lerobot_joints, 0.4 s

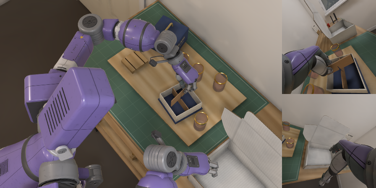R joints 146 47 -76 115 -97 97 -114, 492 -139 300, 0 0 -100, 100 0 0, 96, tips 15 -12 123, 21 106 124, 4 106 125, -13 107 122. L joints 116 66 -80 97 103 -55 -21, 563 242 108, 4 -8 -100, -67 74 -9, 0, tips 15 -39 124, 24 -51 126, 7 -53 125, -10 -42 56. Torso joints 339. Base. Camera 316 -478 1463, 4 47 -88, 99 -15 -3
{"right_j1.pos": 146.2, "right_j2.pos": 47.4, "right_j3.pos": -76.5, "right_j4.pos": 114.6, "right_j5.pos": -96.7, "right_j6.pos": 97.0, "right_j7.pos": -114.3, "right_grip.pos": 100, "right_thumb_x.pos": 14.9, "right_thumb_y.pos": -12.0, "right_thumb_z.pos": 123.1, "right_index_x.pos": 21.1, "right_index_y.pos": 105.6, "right_index_z.pos": 124.2, "right_middle_x.pos": 3.9, "right_middle_y.pos": 106.3, "right_middle_z.pos": 125.3, "right_ring_x.pos": -12.5, "right_ring_y.pos": 106.7, "right_ring_z.pos": 121.6, "left_j1.pos": 115.8, "left_j2.pos": 66.1, "left_j3.pos": -79.5, "left_j4.pos": 97.1, "left_j5.pos": 103.2, "left_j6.pos": -54.9, "left_j7.pos": -21.2, "left_grip.pos": 0, "left_thumb_x.pos": 14.9, "left_thumb_y.pos": -39.3, "left_thumb_z.pos": 124.1, "left_index_x.pos": 24.3, "left_index_y.pos": -51.3, "left_index_z.pos": 125.7, "left_middle_x.pos": 6.6, "left_middle_y.pos": -53.1, "left_middle_z.pos": 125.0, "left_ring_x.pos": -9.8, "left_ring_y.pos": -42.2, "left_ring_z.pos": 55.8, "t1.pos": 339.4, "forward.pos": 0.0, "left.pos": 0.0, "turn_left.pos": 0.0}

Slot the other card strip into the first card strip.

{"right_j1.pos": 146.2, "right_j2.pos": 47.4, "right_j3.pos": -76.5, "right_j4.pos": 114.6, "right_j5.pos": -96.7, "right_j6.pos": 97.0, "right_j7.pos": -114.3, "right_grip.pos": 100, "right_thumb_x.pos": 14.9, "right_thumb_y.pos": -12.0, "right_thumb_z.pos": 123.1, "right_index_x.pos": 21.1, "right_index_y.pos": 105.6, "right_index_z.pos": 124.3, "right_middle_x.pos": 3.9, "right_middle_y.pos": 106.3, "right_middle_z.pos": 125.3, "right_ring_x.pos": -12.6, "right_ring_y.pos": 106.7, "right_ring_z.pos": 121.6, "left_j1.pos": 112.5, "left_j2.pos": 62.9, "left_j3.pos": -77.7, "left_j4.pos": 90.9, "left_j5.pos": 110.1, "left_j6.pos": -58.1, "left_j7.pos": -36.0, "left_grip.pos": 0, "left_thumb_x.pos": 16.8, "left_thumb_y.pos": -56.0, "left_thumb_z.pos": 117.7, "left_index_x.pos": 22.0, "left_index_y.pos": -43.3, "left_index_z.pos": 121.7, "left_middle_x.pos": 5.8, "left_middle_y.pos": -46.3, "left_middle_z.pos": 121.7, "left_ring_x.pos": -9.8, "left_ring_y.pos": -42.2, "left_ring_z.pos": 55.7, "t1.pos": 339.4, "forward.pos": -0.1, "left.pos": 0.1, "turn_left.pos": 0.0}
